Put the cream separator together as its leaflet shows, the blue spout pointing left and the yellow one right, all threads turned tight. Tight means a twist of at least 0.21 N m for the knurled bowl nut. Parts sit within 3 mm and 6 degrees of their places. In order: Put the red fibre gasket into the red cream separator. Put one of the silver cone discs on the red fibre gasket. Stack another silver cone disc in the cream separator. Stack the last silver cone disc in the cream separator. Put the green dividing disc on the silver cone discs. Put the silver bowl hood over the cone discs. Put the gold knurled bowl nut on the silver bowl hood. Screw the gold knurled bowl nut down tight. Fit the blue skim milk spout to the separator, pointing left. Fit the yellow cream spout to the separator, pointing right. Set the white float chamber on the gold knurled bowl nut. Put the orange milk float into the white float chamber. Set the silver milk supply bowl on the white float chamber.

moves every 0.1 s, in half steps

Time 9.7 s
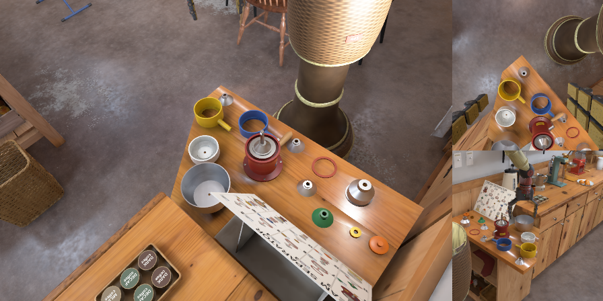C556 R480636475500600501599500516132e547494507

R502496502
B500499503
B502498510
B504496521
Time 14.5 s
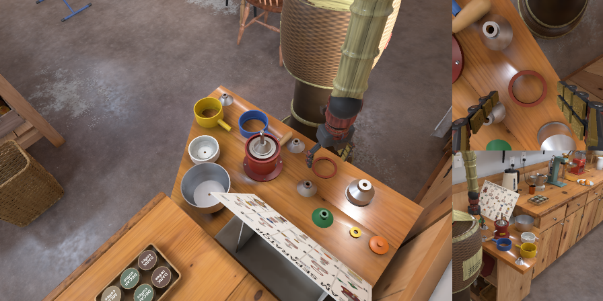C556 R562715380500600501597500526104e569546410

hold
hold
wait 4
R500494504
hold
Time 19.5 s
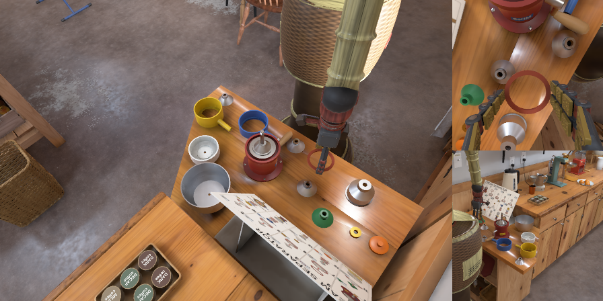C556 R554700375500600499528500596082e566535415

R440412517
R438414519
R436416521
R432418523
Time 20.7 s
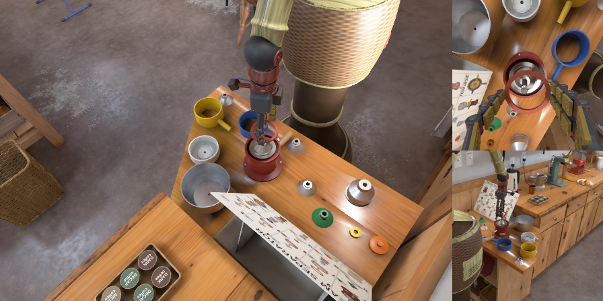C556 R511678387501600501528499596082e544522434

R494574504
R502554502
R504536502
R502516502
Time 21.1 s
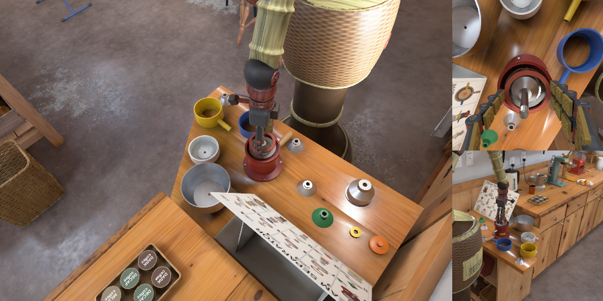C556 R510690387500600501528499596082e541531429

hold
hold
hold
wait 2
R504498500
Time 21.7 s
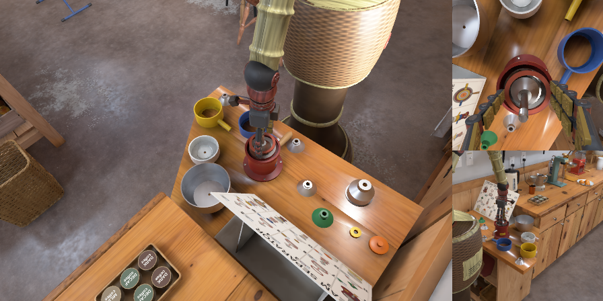C556 R510691387500600500528500596082e540532429

hold
hold
hold
R500498500
R500502498
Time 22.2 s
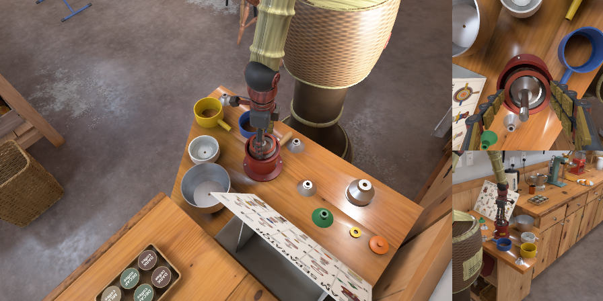C556 R510692386500600500528500596082e541532429

R500504494
R502506496
R502506500
R502508504
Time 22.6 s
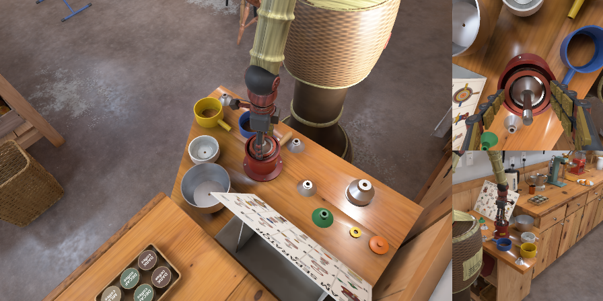C556 R510694385500600500528500596082e540533428

R500506502
R502508502
R502506502
R502504502
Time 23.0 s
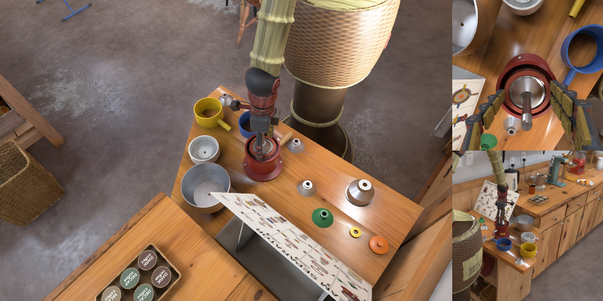C556 R510695386500600500528500596083e540535427

R502498502
hold
hold
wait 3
R500496500500500500518
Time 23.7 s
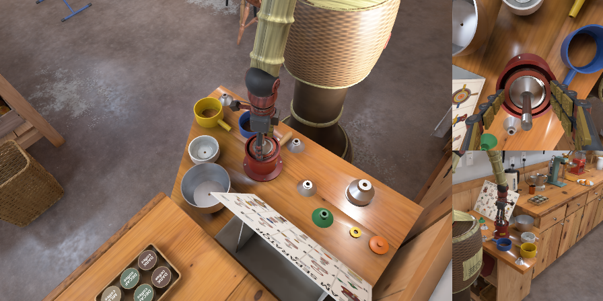C556 R510695386500600500528500596082e540535427

hold
hold
R502498502
hold
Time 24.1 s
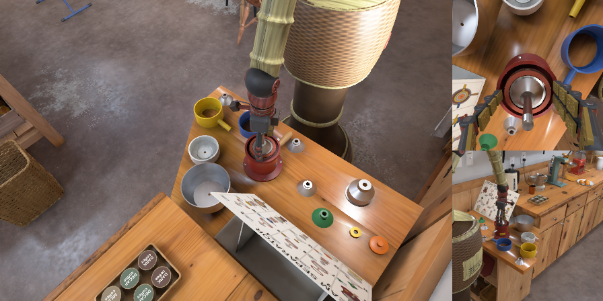C556 R510695385500600501528500596096e540535427

hold
hold
hold
R500470502498500500460
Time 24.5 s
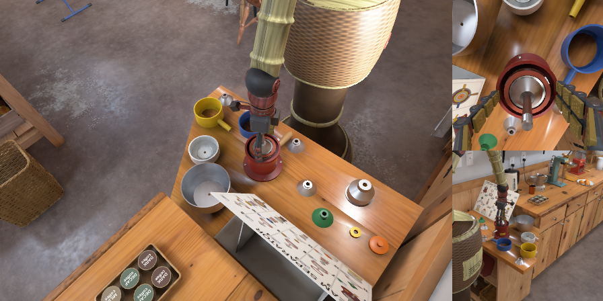C556 R510695386500600500528500596101e540535427

R502442502498500500460
R504410504500502500460
R512396508502504500500
R522388512500510500460
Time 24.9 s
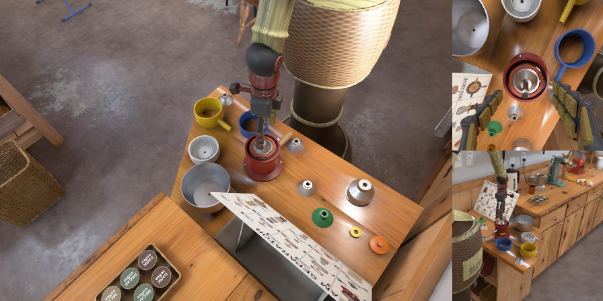C556 R511676386499600500530501595086e545523433

R538400521500518498460
R556440533502528498461
R571486539502536498500
R575534543502538498500
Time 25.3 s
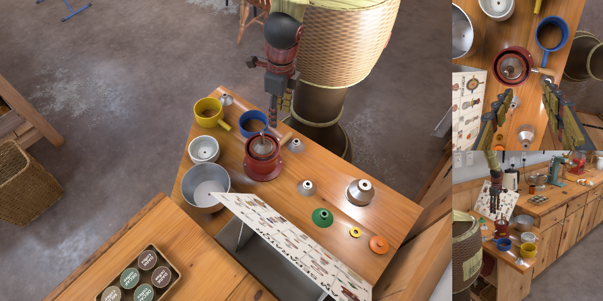C556 R524667393500600499550501587050e553511441

R571564539502536500500
R563584539502530500500
R554592533500526498500
R544596527498522498500
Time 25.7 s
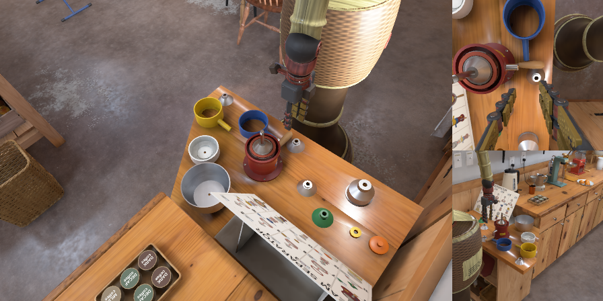C556 R536686400500600501567500574043e555518435

R538598525498520500500
R528590520500514500500
R518576514500508500500
R508556506498504500500
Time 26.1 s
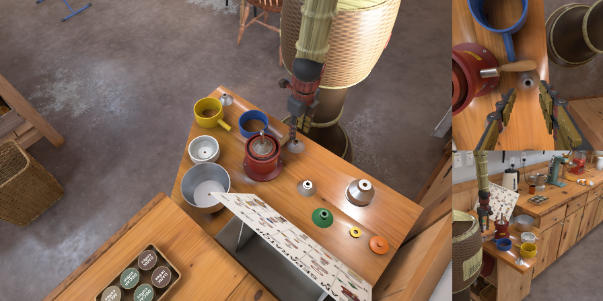C556 R541704403500600501574499567043e553533426

R504538506
R500516504
R500502504
hold
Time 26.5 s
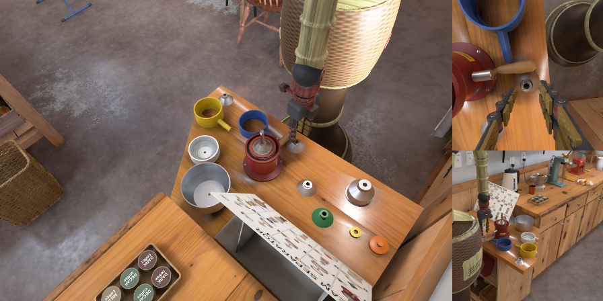C556 R541708403500600500574500567043e552537424

hold
hold
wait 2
R498496504
hold
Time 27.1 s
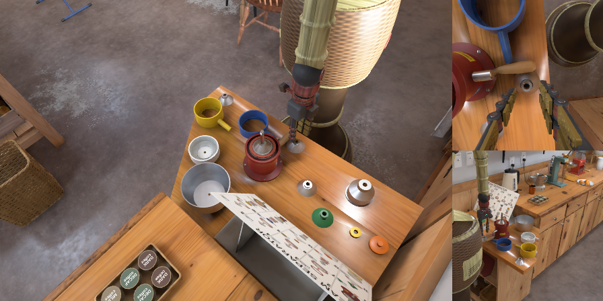C556 R541708404500600500574500567043e552537424

hold
R500498502
hold
R500502502500504500500
R498508502500512500500
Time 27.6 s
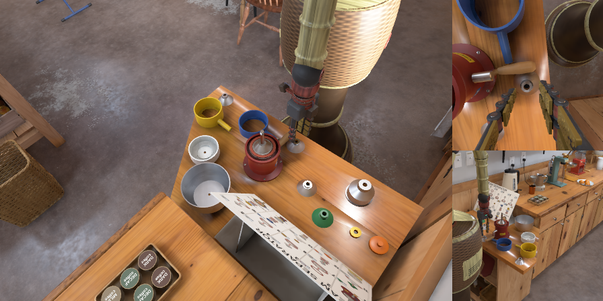C556 R541709404500600500576500565043e552538424

R498514502500520500500
R498516502500524500500
R498518500500522500500
R498522502500518500500
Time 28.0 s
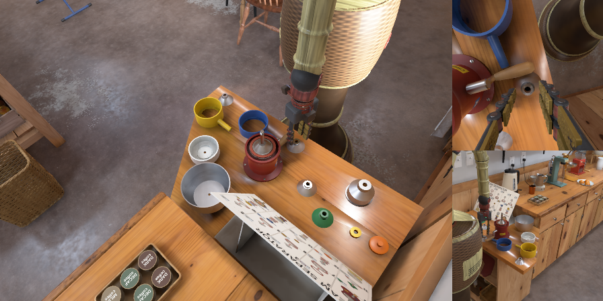C556 R541713403500600500585500553043e551541422

R500524504500510500500
R500518502
R500510502
hold
